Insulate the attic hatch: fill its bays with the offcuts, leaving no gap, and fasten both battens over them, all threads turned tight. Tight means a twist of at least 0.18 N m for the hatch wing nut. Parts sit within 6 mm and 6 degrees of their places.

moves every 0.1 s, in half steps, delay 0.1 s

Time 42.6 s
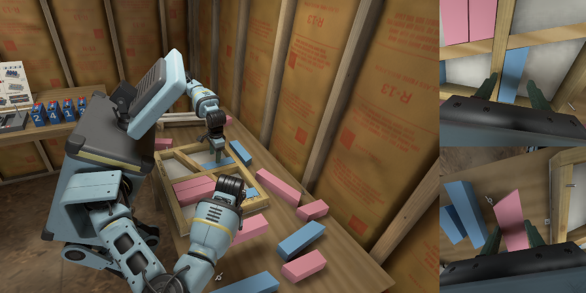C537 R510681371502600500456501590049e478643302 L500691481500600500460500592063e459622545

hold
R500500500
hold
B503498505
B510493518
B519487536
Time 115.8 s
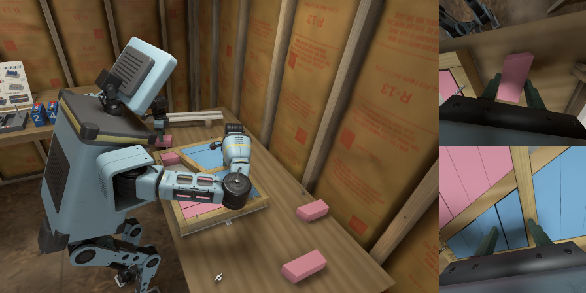C537 R516694467497600499458499591063e518652390 L427696531500600500500500600049e364647576

R500476500 L500424500
R500488500 L502444501
L500466500
L500484500
hold
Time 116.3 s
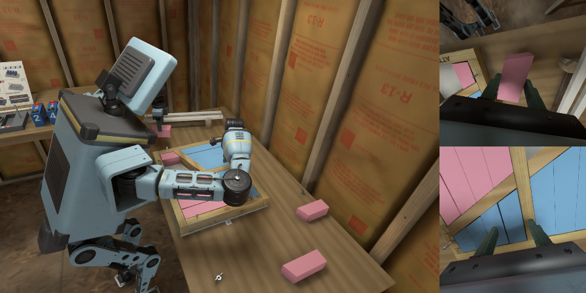C537 R515689466497600499458500591063e518648390 L427681531500600500500500600049e364638575

L500500500
L500500500
L500500500500502500500
R501500496 L504500495500510500500
R502500488 L507500488500520500500
R502500478 L512500476500538500500
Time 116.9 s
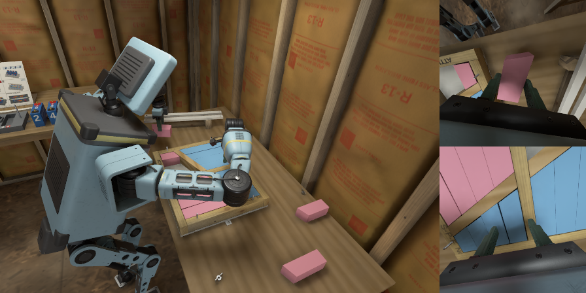C537 R516689466497600499458500591063e518648390 L427681530500600500503500600049e365638575

R504498470501500498500 L516500464500556500500
R505498458 L521500455500572500500e549494490
R504498447 L524500450500580500500
R504498437498500499500 L526500449500584500500
R507498431500500497500 L525502446500586500500
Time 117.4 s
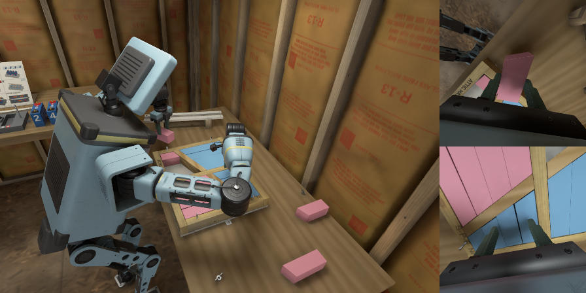C537 R517689455498600499458500591063e517648380 L433681519500600500561500579049e376637573

R507498427 L524500448500586500500
R507498424 L526500449500586500500
R507496424500500500500 L526500449500584500500e554498477
R507496424501500498500 L526500449498584499500
R506498425 L524500448498586499500
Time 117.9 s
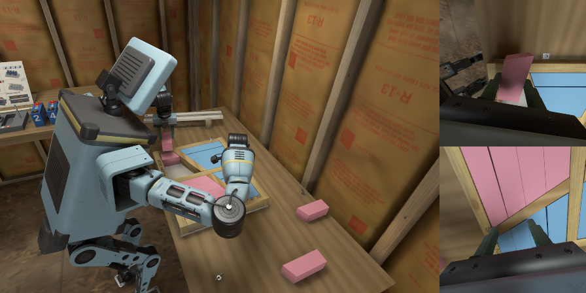C537 R518689437499600500458500591063e511647361 L439681506500600500598500518049e393639567

R506498425 L524500448500586500500
R507498427498500499500 L526500449501586498500
R507496427500500497500 L527500447501584498500
R507496434 L526500449500584500500
R505498443 L523502452500580500500e542502464
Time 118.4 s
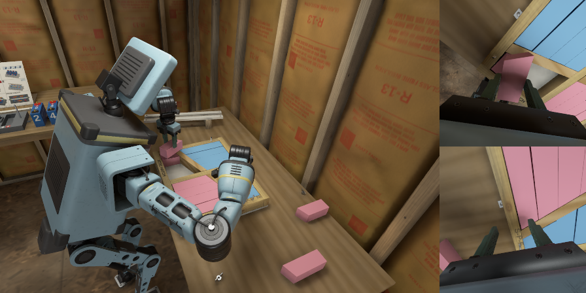C537 R521688415501600500458500591063e500646342 L446681490501600501576500435049e408641558

R503500454500500500500 L518512461500564500500e532502469
R503500464 L514522473498546499500
R503500477 L507528485498526499500
R503498487 L501526496500510500500
L500516500
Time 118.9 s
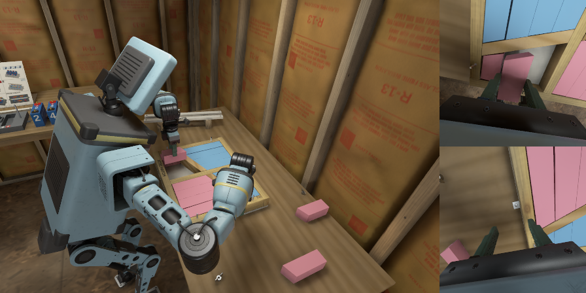C537 R522688405501600501458500591063e492643333 L450686482501600500540500408049e415643551

R500500497
hold
R500500500 L500500500
hold
L502506501
L503514500
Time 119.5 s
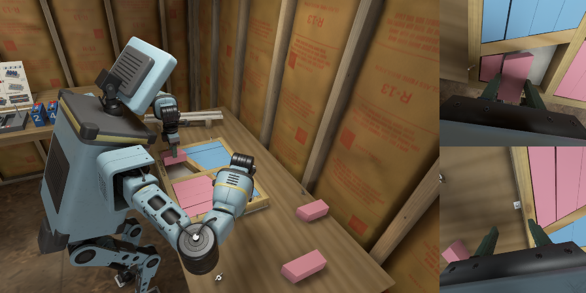C537 R522688404501600501458500591063e492643333 L450687482501600500540500408049e415644551

L503520500
L500526500
L499530502
L498534503
L495534506
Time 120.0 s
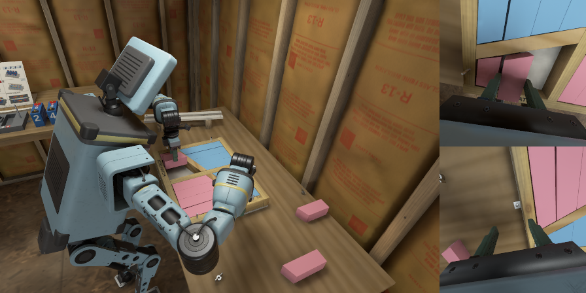C537 R522688404501600501458500591063e492643333 L450694483501600500540500408049e415648551

L495530509
L494522511
L494516508
hold
L500502500500500500514
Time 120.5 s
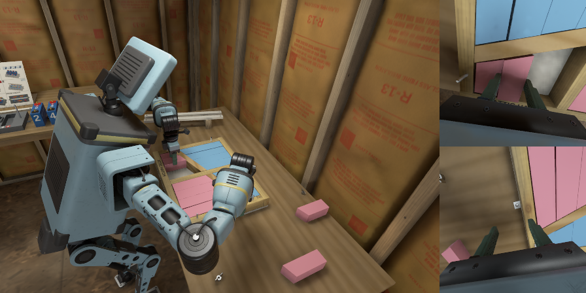C537 R522688404501600501458500591063e492643333 L449700485501600500540500408049e413652553

L502500501
hold
hold
L500498500
L500492500
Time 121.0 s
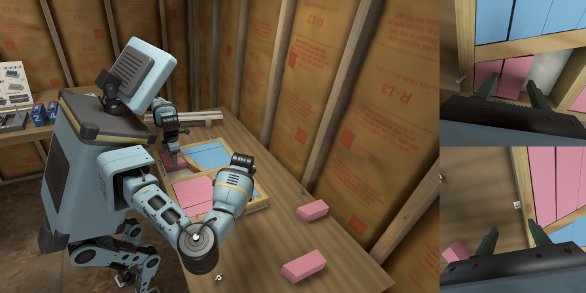C537 R522688404501600501458500591063e492643333 L449700485500600500540500408063e413652553

L500482500
L500468500
L500460500
L500464500
L500476500
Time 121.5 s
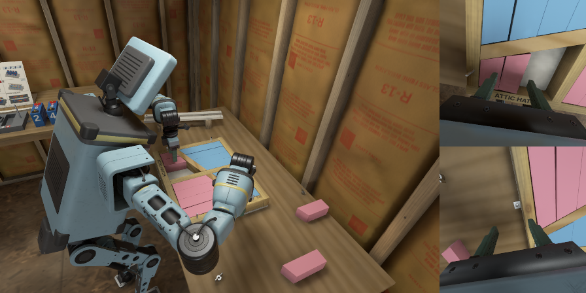C537 R522688404501600501458500591063e492643333 L449693485501600500540500408063e413649553

L498488499
hold
L500500500
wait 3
B502498500
B509492500
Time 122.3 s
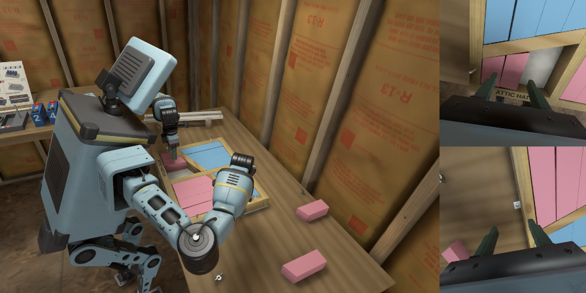C537 R522688404501600501458500591063e492643333 L449691485501600500540500408063e413647553

B517483499
R507504501500500500500 B524476499
B528472499
B529471498
B527472498
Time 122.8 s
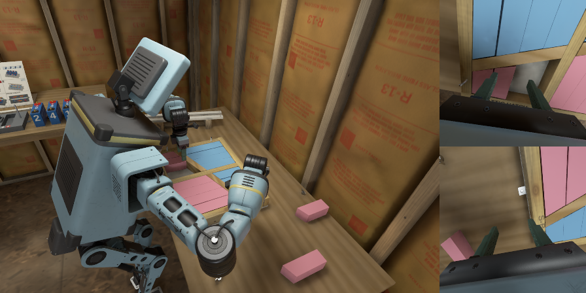C537 R533688403501600501458500591063e505643331 L460691483501600500540500408063e427647551

B522478499
R498500499 B514486500
B506494500
hold
hold
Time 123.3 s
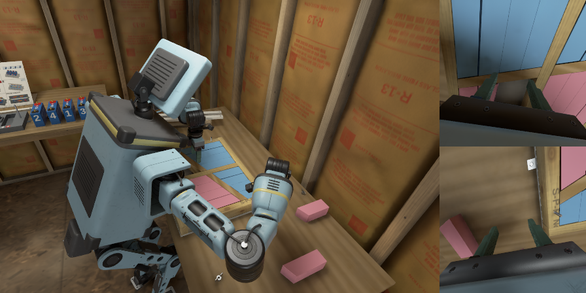C537 R550688400501600501458500591063e519643329 L478691481500600500540500408063e442647550

hold
hold
hold
hold
hold
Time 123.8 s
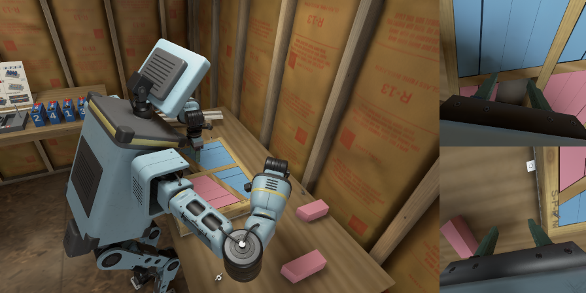C537 R549688400501600501458500591063e518643329 L477691481501600500540500408063e441647550

R510500503
R525500510
R548500517
R570500525
R590500531
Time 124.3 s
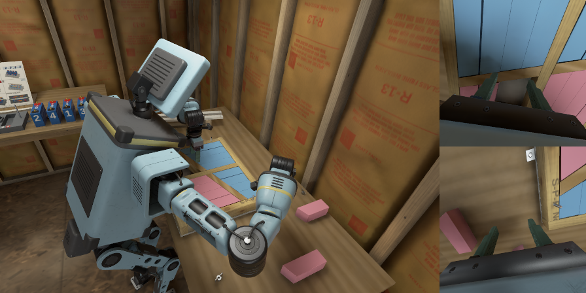C537 R555688402501600500459500591063e522644332 L476691481501600500540500408063e441647550

R605500535
R610502538500498500500
R611502540e550504582
R613500538
R610498536
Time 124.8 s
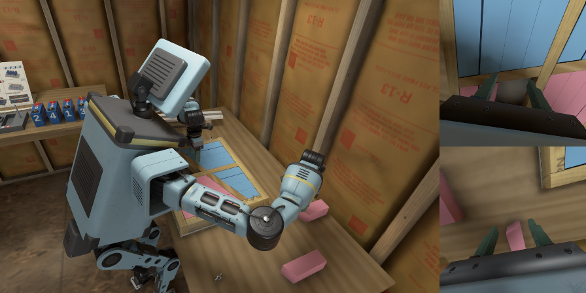C537 R585687413500600501458499591063e535647351 L477691481501600500540500408063e441647550

R596502533
R580504528
R553508517
R528514507
R512510501500498497500
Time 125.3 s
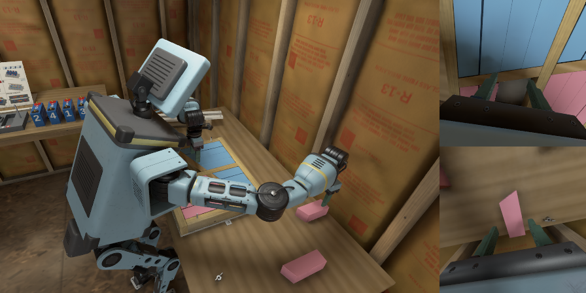C537 R606688421500600501458499591063e544647375 L477691481501600500540500408063e441647550

hold
hold
R500500500
R500504500
R500516500
R500532503
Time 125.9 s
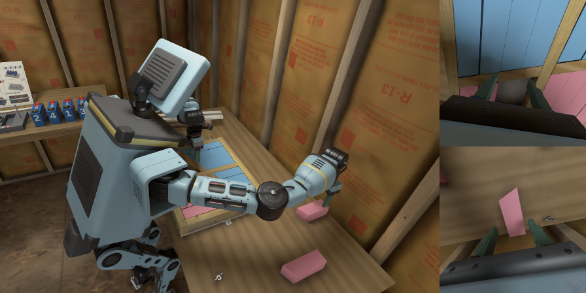C537 R607689421501600501457500590063e544647376 L477691481501600500540500408063e441647550

R500548503500502500500
R500556503
R499546502
R500532500
R500514500
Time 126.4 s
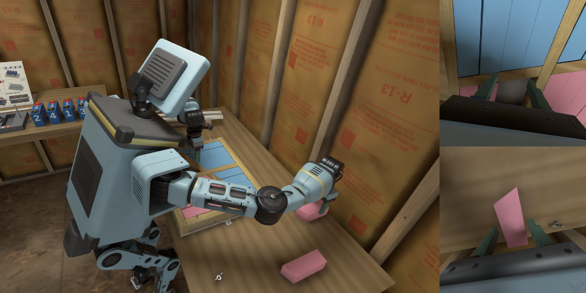C537 R607700422501600501458500591063e543652376 L477691481501600500540500408063e441647550

hold
R500500500
R500500500500500500483
hold
hold
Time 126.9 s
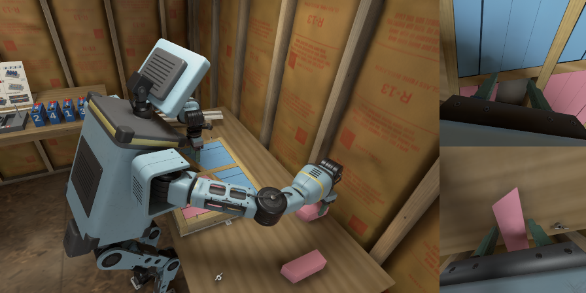C537 R607703422501600501458500591056e543653376 L477691481501600500540500408063e441647550

hold
R500498500
R500488500
R500474500e501484498
R500450500e501472498
R500430500
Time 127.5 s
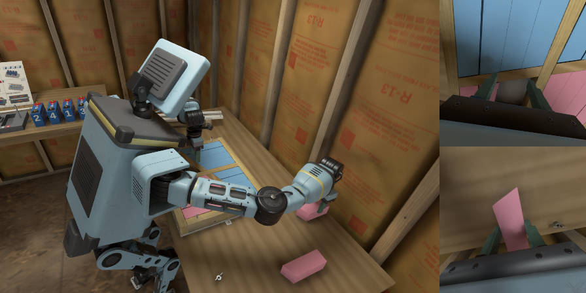C537 R607701422501600501458500591048e544652376 L477691481501600500540500408063e441647550

R498420499
R497422500
R500442500
R500464500
R500484500
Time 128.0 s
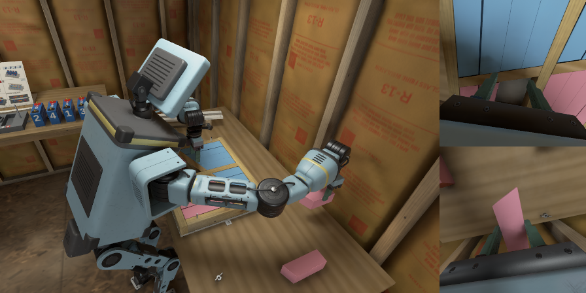C537 R607681421502600501458500591048e544644377 L476691481501600500540500408063e441647550

hold
hold
B499500499
B494501490
B484503473
B473505455
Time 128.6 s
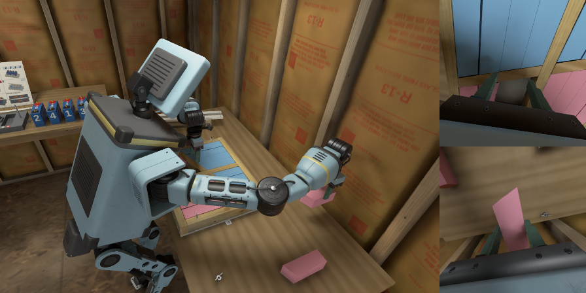C537 R606680419501600500459500591048e543643376 L477691480500600500539500408063e442647549

B465506444
B463507440
B466507443
B472506453
B482503470
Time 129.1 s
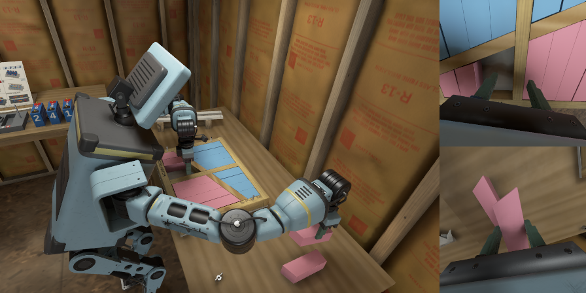C537 R583679372502600500478500597048e513643343 L469690458501600500520500402063e449647533

B493501488
hold
hold
hold
hold
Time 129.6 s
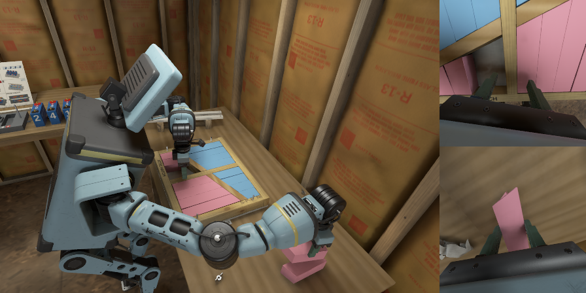C537 R577680362501600500483500598048e504643335 L467691453500600500514500401063e450647528

hold
hold
hold
hold
R497500501
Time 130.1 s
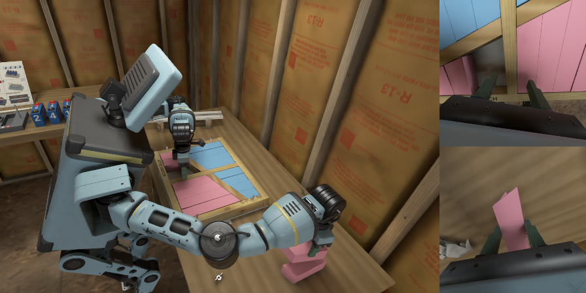C537 R576679361502600500483500599048e504643335 L466691453501600500514500401063e450647528

R492500508500494500500 L499494502
R484500517500486500500 L499488506500498500500
R467500532500472500500 L498488521500492500500
R450500546500460500500 L496490535500488500500
R431500564500446500500 L495494552500482500500
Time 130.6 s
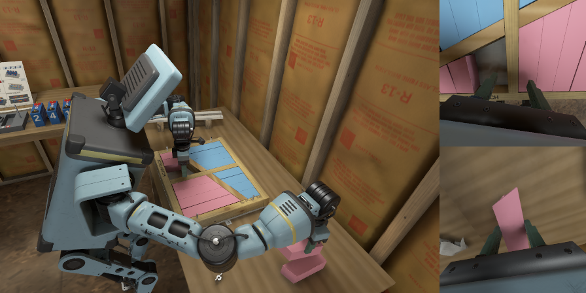C537 R572679365502600500472500596048e503644333 L466689455501600500517500401063e449646530

R419498576500434500500 L493498567500476500500
R412500584501428503500e491504485 L490500579500472500500
R410500588501426503500e499498497 L488500584500470500500
R410500588500424500500 L485500585500470500500
R410500588500424500500 L483500586500470500500
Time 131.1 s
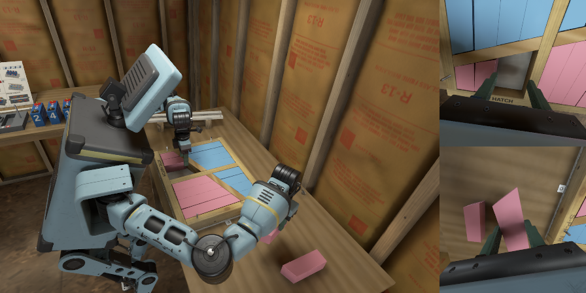C537 R550680385502600500422501563048e501646328 L464688474501600500539499408063e437647545

R408498589501424503500 L481500585502468501500
R408498589501424503500 L478502586501468503500e422496549
R408500589501424503500e520494544 L476500586500468500500e414492548
R409502590500426500500e523482553 L475500585500468500500
R409500590500426500500e524484560 L471500583500468500500
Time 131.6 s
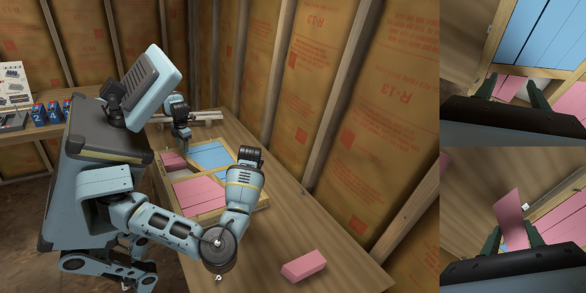C537 R527680406502600500400502503048e505646335 L459688495500600500562500421063e415647560

R408498587500426500500e524490571 L469500582500468500500
R408498587501426503500e522482581 L467500582502470501500
R410500588501426503500e519478589 L465500581502470501500
R411500586500426500500e515486598 L463500580500468500500
R408500587500426500500e509494606 L462500579500468500500
